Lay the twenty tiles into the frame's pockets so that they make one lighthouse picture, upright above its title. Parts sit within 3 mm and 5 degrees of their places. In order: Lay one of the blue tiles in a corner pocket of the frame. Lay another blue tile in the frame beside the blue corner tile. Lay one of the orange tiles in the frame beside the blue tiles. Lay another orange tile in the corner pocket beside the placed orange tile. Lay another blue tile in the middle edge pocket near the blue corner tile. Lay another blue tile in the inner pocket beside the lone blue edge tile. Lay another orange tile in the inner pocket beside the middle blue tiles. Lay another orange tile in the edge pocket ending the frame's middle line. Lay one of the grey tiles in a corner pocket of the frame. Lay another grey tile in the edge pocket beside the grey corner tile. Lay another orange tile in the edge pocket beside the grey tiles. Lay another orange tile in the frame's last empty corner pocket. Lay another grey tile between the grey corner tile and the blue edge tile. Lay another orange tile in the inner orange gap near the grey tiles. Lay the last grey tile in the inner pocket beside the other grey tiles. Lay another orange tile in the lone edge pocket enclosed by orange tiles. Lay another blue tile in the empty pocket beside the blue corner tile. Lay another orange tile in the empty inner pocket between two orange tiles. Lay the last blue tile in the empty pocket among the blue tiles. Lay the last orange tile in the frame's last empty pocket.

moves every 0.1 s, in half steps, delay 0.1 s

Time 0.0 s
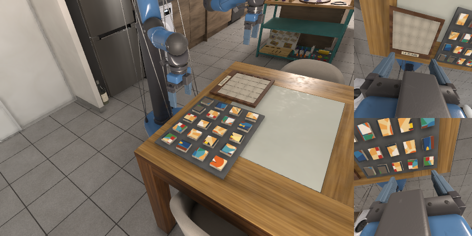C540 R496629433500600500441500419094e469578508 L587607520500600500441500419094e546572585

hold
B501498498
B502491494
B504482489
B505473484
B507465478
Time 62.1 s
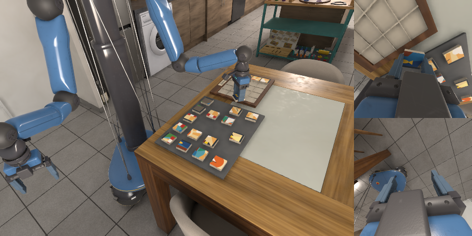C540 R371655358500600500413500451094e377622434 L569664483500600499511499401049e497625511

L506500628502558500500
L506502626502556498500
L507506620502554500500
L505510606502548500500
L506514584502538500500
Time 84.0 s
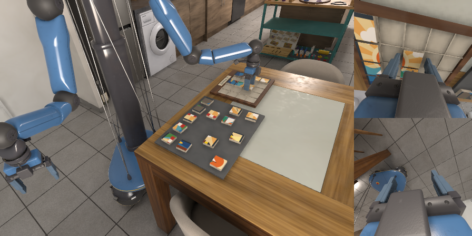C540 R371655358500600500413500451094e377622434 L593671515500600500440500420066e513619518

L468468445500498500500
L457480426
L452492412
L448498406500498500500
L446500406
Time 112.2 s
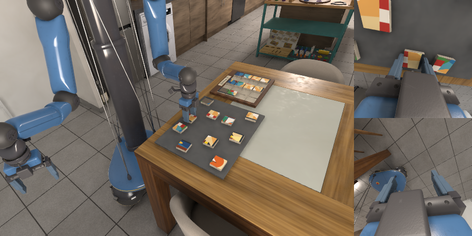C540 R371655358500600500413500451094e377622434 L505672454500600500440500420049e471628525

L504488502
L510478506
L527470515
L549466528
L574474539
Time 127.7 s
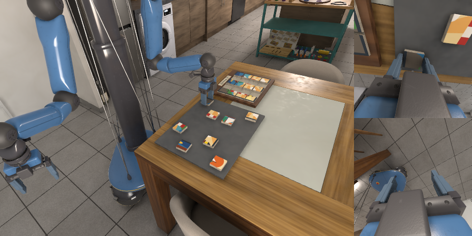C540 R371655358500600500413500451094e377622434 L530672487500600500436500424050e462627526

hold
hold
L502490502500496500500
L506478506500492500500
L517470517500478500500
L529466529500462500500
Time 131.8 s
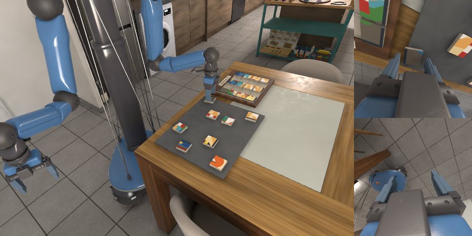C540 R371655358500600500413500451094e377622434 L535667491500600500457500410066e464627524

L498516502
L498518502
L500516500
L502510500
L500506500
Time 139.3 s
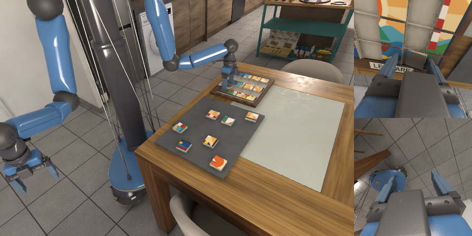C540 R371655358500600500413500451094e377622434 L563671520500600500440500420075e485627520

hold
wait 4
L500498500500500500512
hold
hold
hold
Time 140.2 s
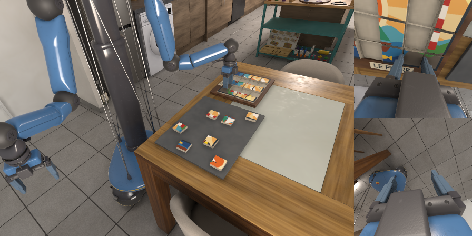C540 R371655358500600500413500451094e377622434 L563670520500600500440500420048e485627520

hold
hold
hold
hold
L498492496500504500506
L494482490500510500500
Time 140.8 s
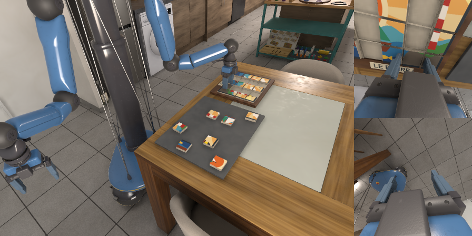C540 R371655358500600500413500451094e377622434 L563670520500600500440500420066e485627520

L485476471500522500500
L474474449500536500500
L463480424500552500500
L454490404500566500500
L451496394500576500500
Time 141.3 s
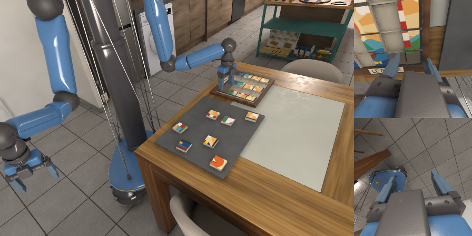C540 R371655358500600500413500451094e377622434 L557665506500600500416500445066e482628519

L449500390500580500500
L447500388498580502500
L447500388498580502500
L449504390498578500500
L452506398498572500500
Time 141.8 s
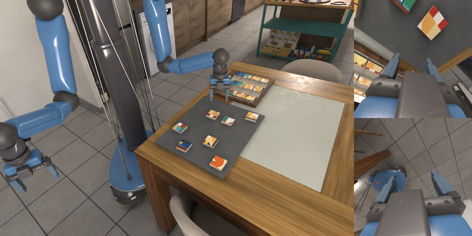C540 R371655358500600500413500451094e377622434 L542664475500600501402500519066e478628517

L462510416500560502500
L471512439500544502500
L484510463498526500500
L493508482498512500500
hold
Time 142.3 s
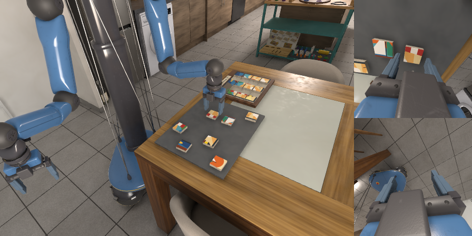C540 R371655358500600500413500451094e377622434 L534667458500600501419500558066e480628513

hold
hold
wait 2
L500510500
L500518500
L500520500
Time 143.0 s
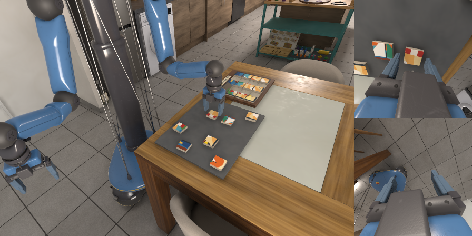C540 R371655358500600500413500451094e377622434 L534668458500600500419500559066e480628513

L500518500
L500512500
hold
L500502500
hold
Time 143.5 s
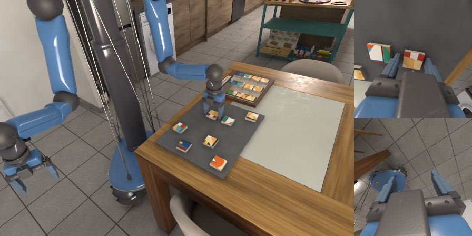C540 R371655358500600500413500451094e377622434 L534672458500600500419500559066e479628514

hold
hold
L500498502500502500470
hold
L500500500
hold
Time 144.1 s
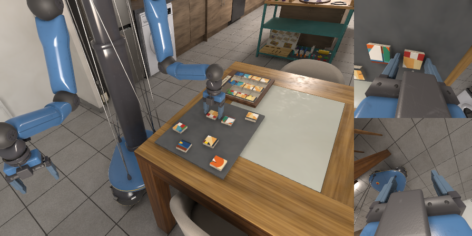C540 R371655358500600500413500451094e377622434 L534672458500600500420500559065e479628514

hold
hold
L502494502
L504482506
L515472515
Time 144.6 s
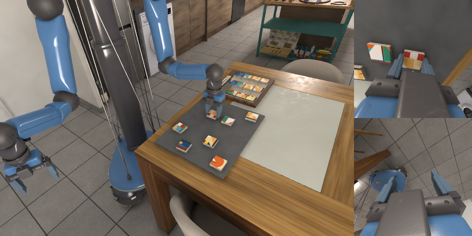C540 R371655358500600500413500451094e377622434 L534672458500600500420500559049e479628514

L533464529
L552468548
L571480563
L585492576
L590498582
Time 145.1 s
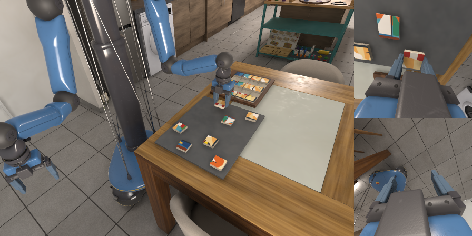C540 R371655358500600500413500451094e377622434 L548664470500600500420500559049e483627513

L592498584
L592498584
L590502582
L589506578
L577508569500502498500
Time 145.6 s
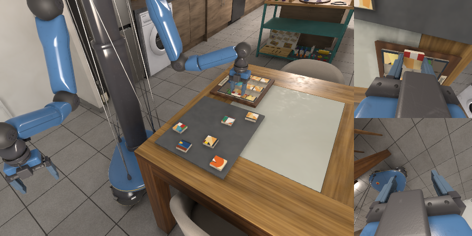C540 R371655358500600500413500451094e377622434 L573665493499600500420500559049e496625513

L560512555
L540512536
L521510519
L508506506
hold
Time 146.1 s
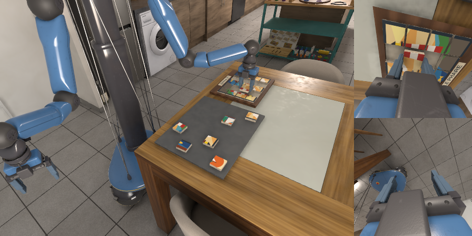C540 R371655358500600500413500451094e377622434 L585668504500600500420500560049e507622515

hold
L500500500
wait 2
L498506500
L498514502
L498518502
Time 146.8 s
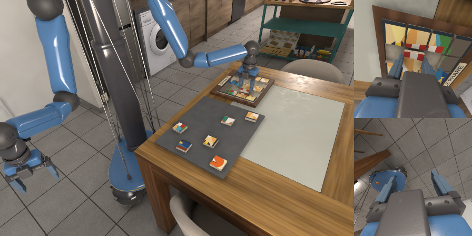C540 R371655358500600500413500451094e377622434 L585669504500600500420500560049e507622515

L500516500
L500510500
L500506500
hold
hold
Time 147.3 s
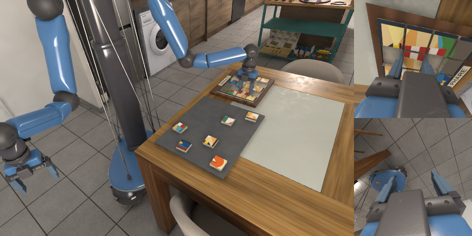C540 R371655358500600500413500451094e377622434 L585673504500600500420500560049e506622515

L500500500500500500517
hold
hold
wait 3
L500498500
L496488498
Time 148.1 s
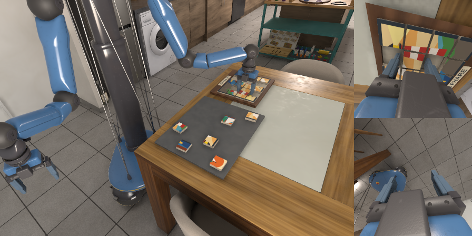C540 R371655358500600500413500451094e377622434 L585673504500600500420500560066e506622515

L488476493
L471468481
L451466466
L430474449500502500500
L413486436
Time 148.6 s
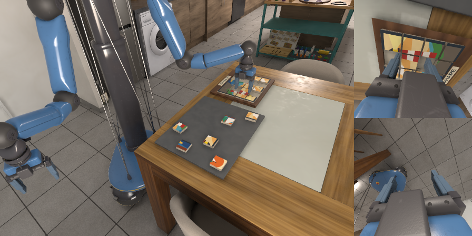C540 R371655358500600500413500451094e377622434 L579666500501600500420501560066e502623514

L401496430500502502500
L397500427500502502500
L395502425500504502500
L395502423
L395500425
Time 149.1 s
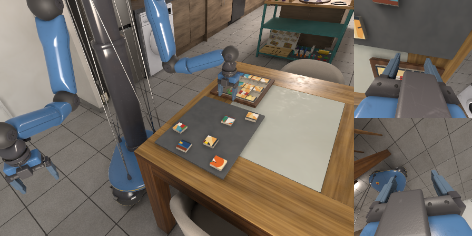C540 R371655358500600500413500451094e377622434 L552664480501600500422500562066e483627515

L395500425498502502500
L395502423
L395502423498502502500
L395500423500504502500
L395502425
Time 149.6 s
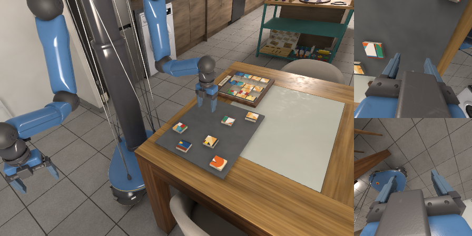C540 R371655358500600500413500451094e377622434 L523664459501600500423500563066e474628519

L399504427498502502500
L407506430
L422510443498502502500
L442514457
L465512474
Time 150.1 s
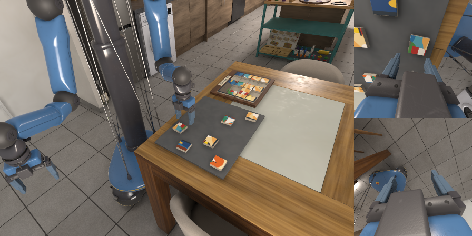C540 R371655358500600500413500451094e377622434 L497666441501600500424500565066e475628515

L485508487
L494504496
hold
hold
hold
hold
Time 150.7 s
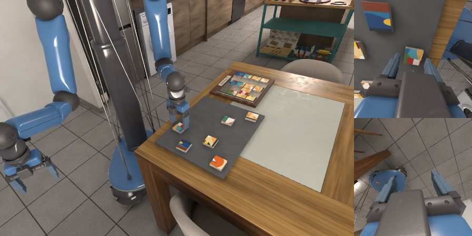C540 R371655358500600500413500451094e377622434 L492667437500600500424500565066e475628513

L500508500
L500516500
L498516502
L498514502
L500510500
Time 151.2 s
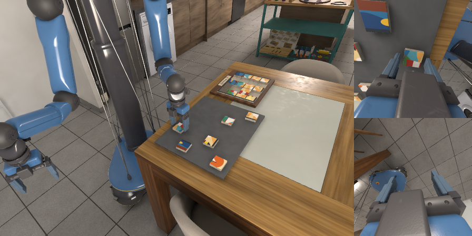C540 R371655358500600500413500451094e377622434 L492671437500600500424500565066e475628514

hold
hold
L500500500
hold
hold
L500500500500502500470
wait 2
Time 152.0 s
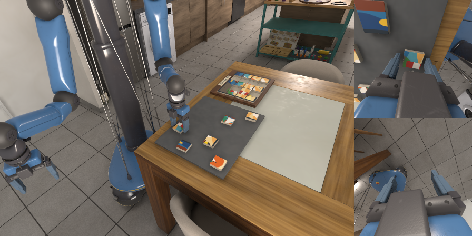C540 R371655358500600500413500451094e377622434 L492672437500600500425500566066e475628514

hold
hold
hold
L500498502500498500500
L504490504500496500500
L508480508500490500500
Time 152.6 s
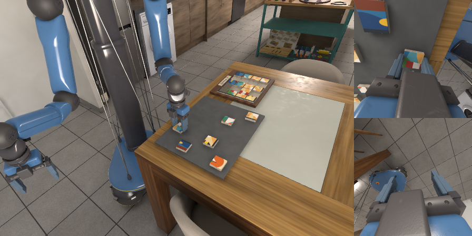C540 R371655358500600500413500451094e377622434 L492671437500600500424500565049e475628514

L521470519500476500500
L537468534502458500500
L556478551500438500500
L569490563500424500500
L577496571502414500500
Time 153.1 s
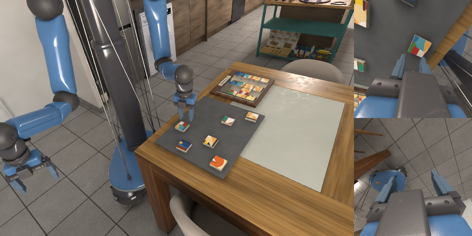C540 R371655358500600500413500451094e377622434 L502665447500600499405500531036e474628517

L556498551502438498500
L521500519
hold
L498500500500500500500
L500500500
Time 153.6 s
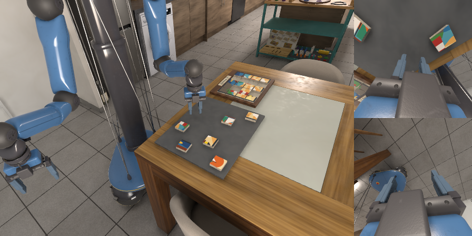C540 R371655358500600500413500451094e377622434 L512664455500600500400500496036e473628521

hold
L500500500500500500530
L496498498500504500500
L490498492500510500500
L479500479500524500500
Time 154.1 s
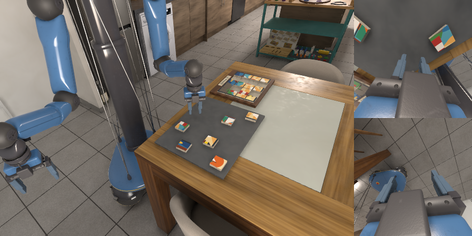C540 R371655358500600500413500451094e377622434 L511664455500600500400500498036e473628521

L465500468500538500500
L454500456500552500500
L446502448500560500500
L450508452500556500500
L460512462500546500500
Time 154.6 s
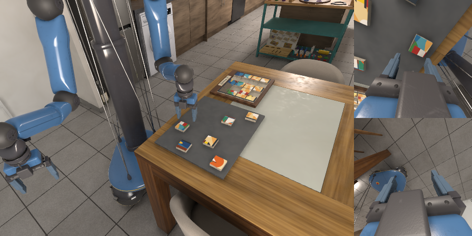C540 R371655358500600500413500451094e377622434 L500665443500600500409500541066e475628517

L475512477500530500500
L489510487498514502500
hold
hold
L500500500500500500500
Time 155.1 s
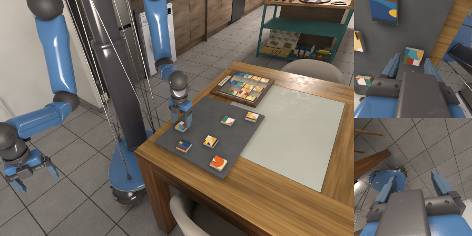C540 R371655358500600500413500451094e377622434 L495668439500600500418500558066e475628514

L498500500
hold
hold
hold
L500506502500502500500
L500514504
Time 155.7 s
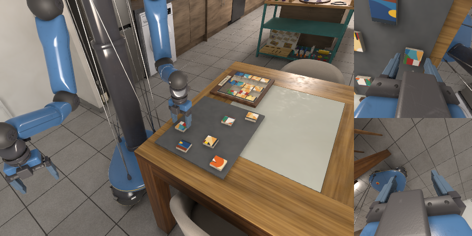C540 R371655358500600500413500451094e377622434 L495668439500600500418500558066e475628514

L500516504500502500500
L500512502
L500508500
L500506500
hold
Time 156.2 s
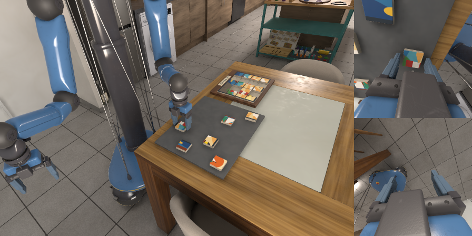C540 R371655358500600500413500451094e377622434 L495671439500600500419500559066e475628515

L500500500
hold
hold
L500500500500500500470
hold
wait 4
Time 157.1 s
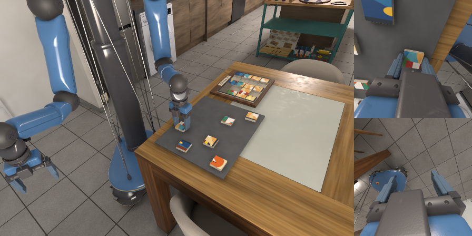C540 R371655358500600500413500451094e377622434 L495672439500600500419500559050e475628515

L500494500
L500486500
L502482502500498500500
L504482504500496500500
L513480513500484500500
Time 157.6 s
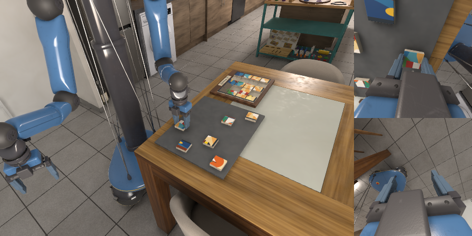C540 R371655358500600500413500451094e377622434 L495669440500600500419500559049e475628515

L529478525500468500500
L546480542500450500500
L562488557500432500500
L571496567502420500500
L577500571502414498500
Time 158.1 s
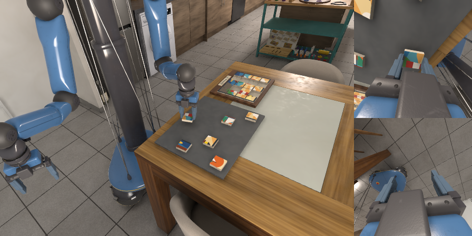C540 R371655358500600500413500451094e377622434 L505664448499600499403500524049e474628519

L579500574502410498500
L579500574502410498500
L581500574500410498500
L581498574500410498500
L581498572502410500500
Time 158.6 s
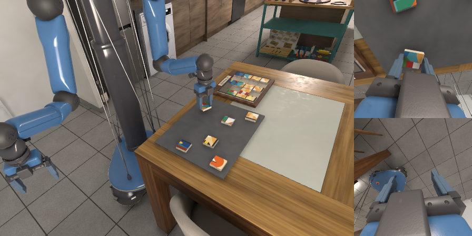C540 R371655358500600500413500451094e377622434 L526664469500600499418499442049e471628522

L581500572502410500500
L581500574502410498500
L581500574502410498500
L581500574502410500500
L581500574502410500500
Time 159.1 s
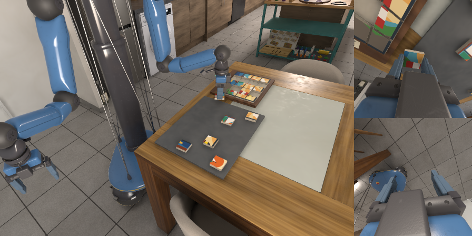C540 R371655358500600500413500451094e377622434 L549664489500600499491499400049e478628518

L579500572502412498500
L577504569502414498500
L567506561500426498500
L554508546500442498500
L535510532500460500500
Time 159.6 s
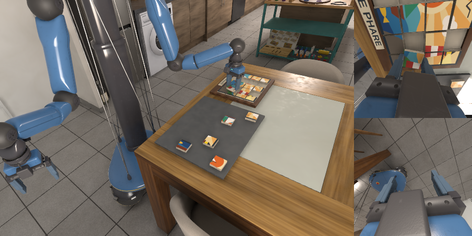C540 R371655358500600500413500451094e377622434 L569665508500600500566500425049e492626517

L519508517502480500500
L510504506502492498500
hold
hold
hold
